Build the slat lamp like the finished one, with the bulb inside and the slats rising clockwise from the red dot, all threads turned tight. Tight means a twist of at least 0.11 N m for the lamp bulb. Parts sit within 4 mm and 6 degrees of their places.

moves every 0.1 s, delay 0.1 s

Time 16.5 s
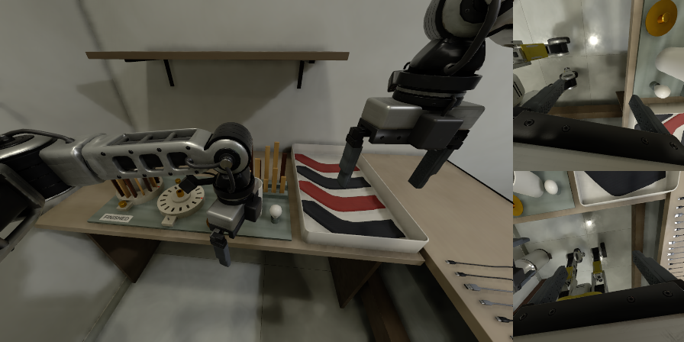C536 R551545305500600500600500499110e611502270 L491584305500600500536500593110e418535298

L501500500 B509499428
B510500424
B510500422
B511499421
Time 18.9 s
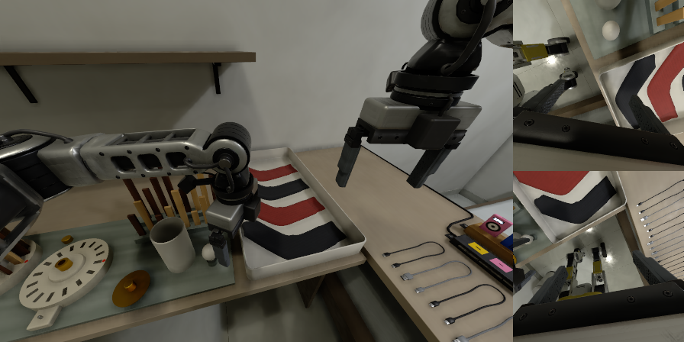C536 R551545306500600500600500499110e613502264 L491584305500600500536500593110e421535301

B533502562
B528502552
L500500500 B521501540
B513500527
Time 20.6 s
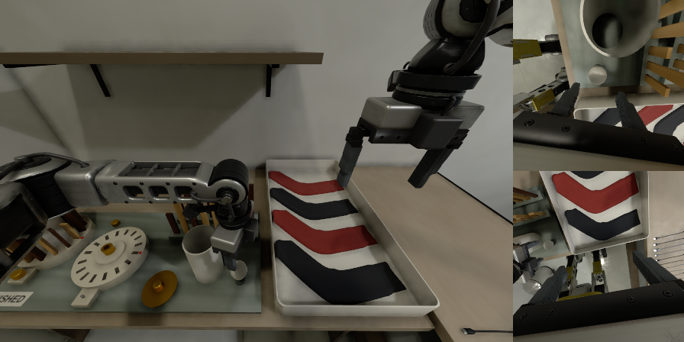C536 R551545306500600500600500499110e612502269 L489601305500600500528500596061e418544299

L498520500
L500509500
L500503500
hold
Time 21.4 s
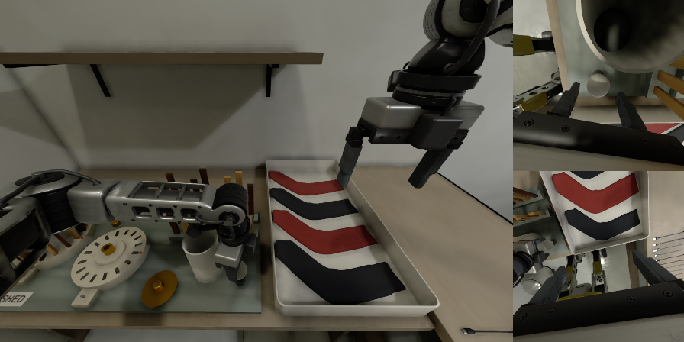C536 R551545306500600500600500499110e612502269 L489613305500600500524500597061e417550298

L499521500
L499519500
L500515499
L500508500
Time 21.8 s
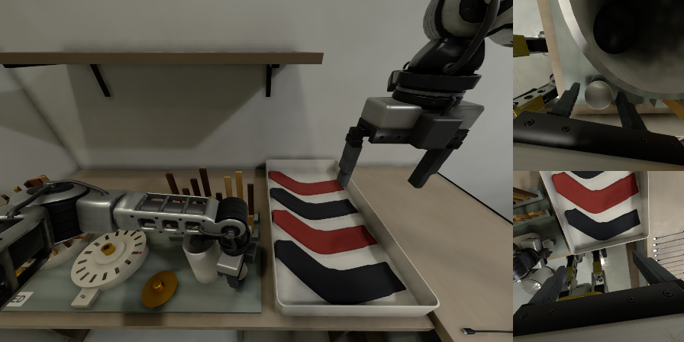C536 R551545306500600500600500499110e612502269 L489622304500600500524500597061e418554297

hold
L500500500
L500500500500500499480
hold
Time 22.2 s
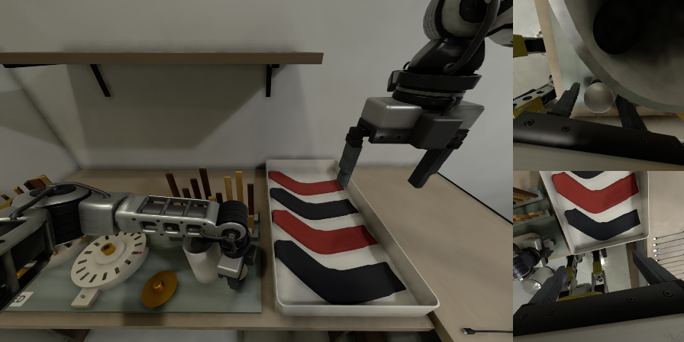C536 R551545306500600500600500499110e612502269 L489623304500600500524500597061e418555297

hold
hold
L500498500
L500488500
L499477498500499500500
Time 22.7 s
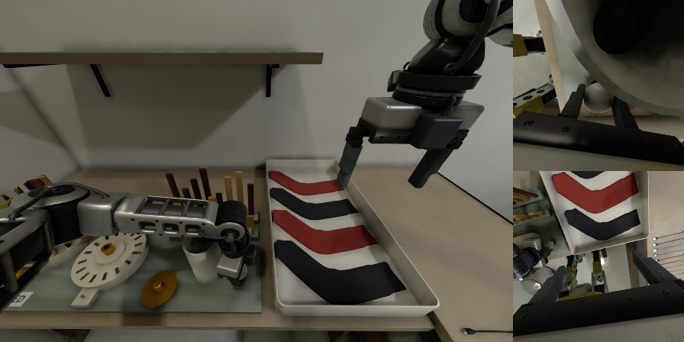C536 R551545306500600500600500499110e612502269 L489623304501600500524500597043e418555297

L493476491500496500500
L486480483500492500500
L480486477500489500500
L476490476500487501500
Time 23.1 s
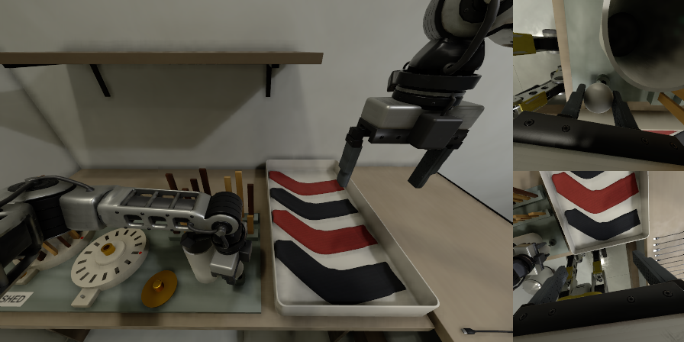C536 R551545306500600500600500499110e612502269 L486614301501600500518500598043e414551296

L475493479500485500500
L474495483499484500500
L472495487499483500500
L470496490500482501500
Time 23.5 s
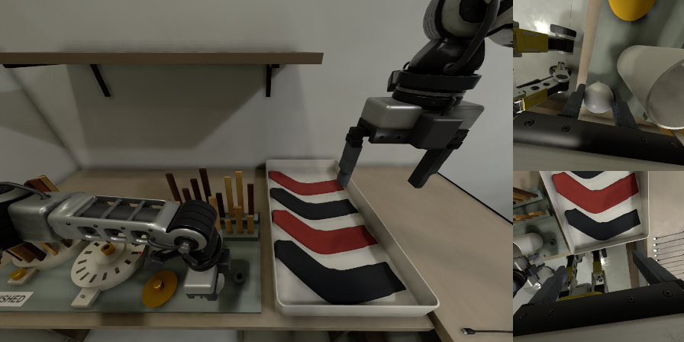C536 R551545306500600500600500499110e612502269 L475610292501600500497500600043e403550290

L468496495500481500500
L467496499500481500500e471489473
L466496503500481500500
L465497506500481500500
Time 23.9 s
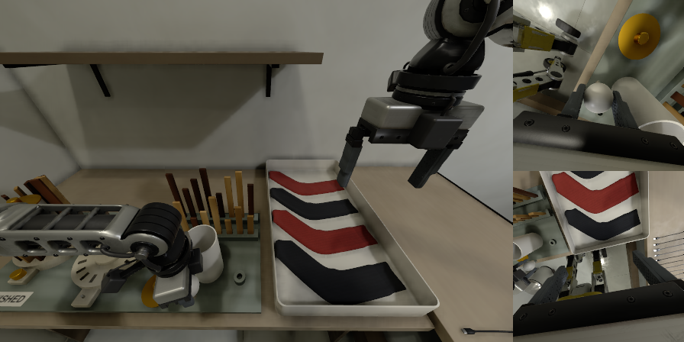C536 R551545306500600500600500499110e612502269 L462608289501600500469500595043e390547279

L463497509499481500500
L462497512499482501500
L461497514500482501500
L461497516500481500500
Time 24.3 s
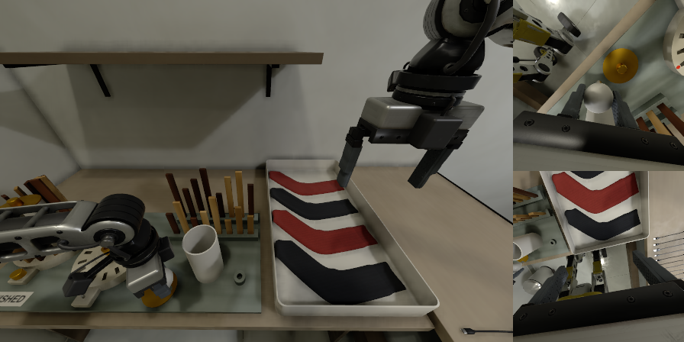C536 R551545306500600500600500499110e612502269 L446607292500600500444500583043e380543265

L461497517500481500500
L461497518500481500500
L461497518500482500500
L461497519500482501500
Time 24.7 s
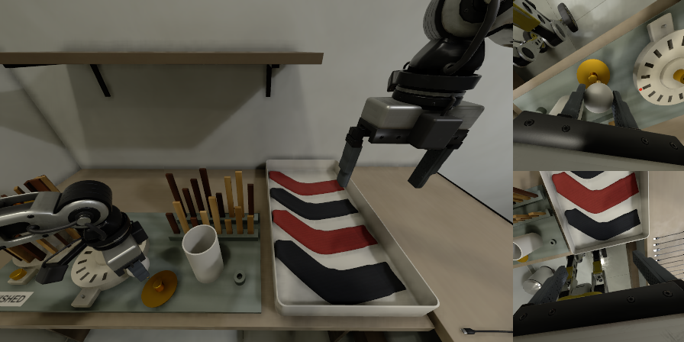C536 R551545306500600500600500499110e612502269 L430606299501600500423501564043e375539253

L460497520500481501500
L459497521500482500500
L456498523501485500500
L454498524501487501500
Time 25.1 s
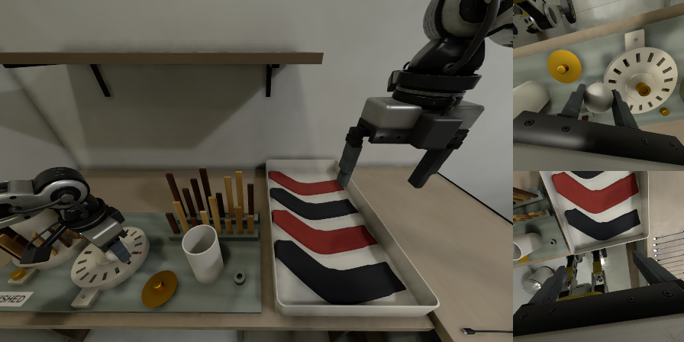C536 R551545306500600500600500499110e612502269 L412604308501600500409501541043e373538248

L457500523500489501500
L464502519500491500500
L474505514500495500500
L483507509
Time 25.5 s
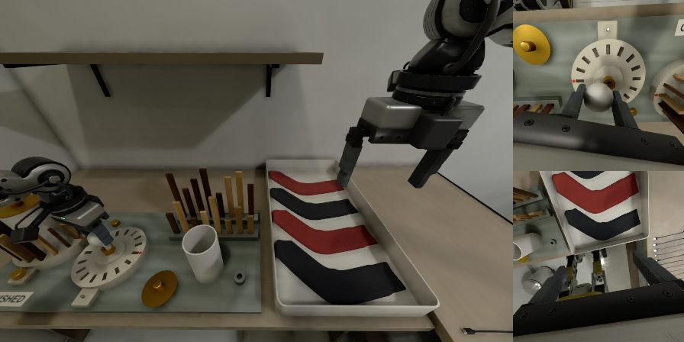C536 R551545306500600500600500499110e612502269 L394604317501600500403501525043e374538249

L493505505
hold
L500500500
hold
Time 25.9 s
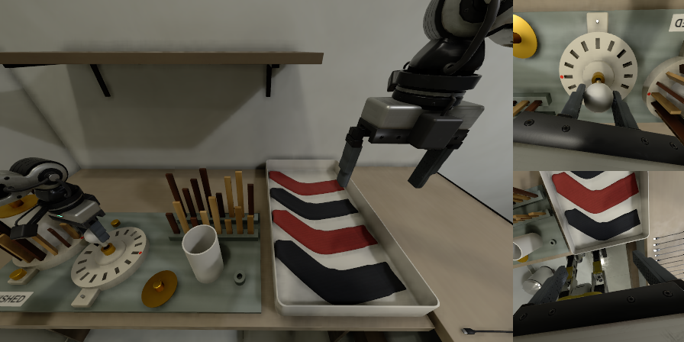C536 R551545306500600500600500499110e612502269 L390606319500600500403500524043e374538250

hold
L500502500
L501504499
L501506499
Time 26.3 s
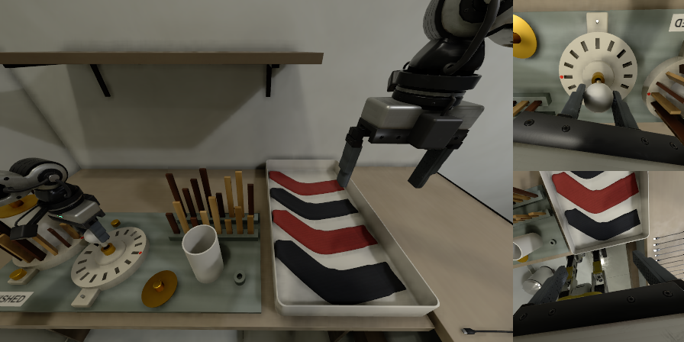C536 R551545306500600500600500499110e612502269 L390607319500600500403500524043e374538250

L500508499
L500508500
L500508500
hold
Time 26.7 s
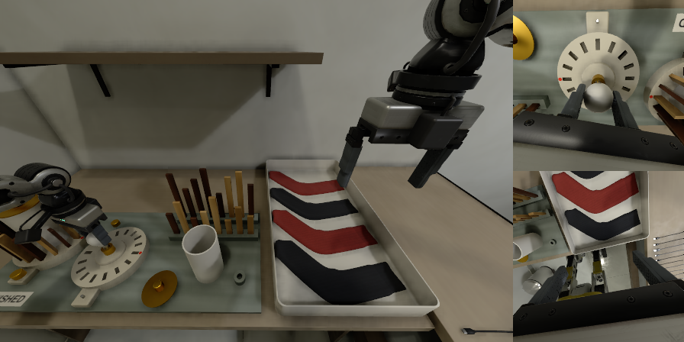C536 R551545306500600500600500499110e612502269 L390610319500600500403500524043e374539250

hold
hold
L500500501500515500500e500497502
L500500501500531500500
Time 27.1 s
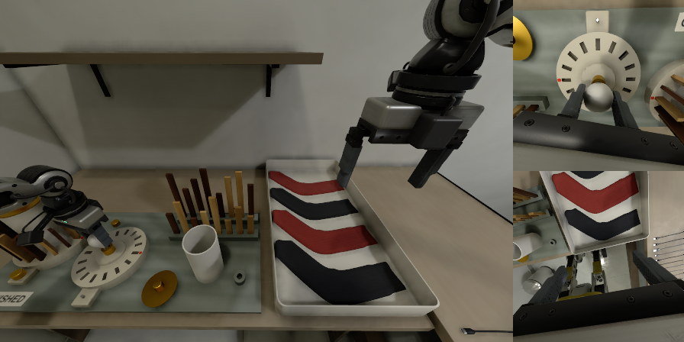C536 R551545306500600500600500499110e612502269 L390611319500600500403500524043e374539251

L500501501500543500500
L500501501501551500500
L500501500501555500500
L500501500500556500500
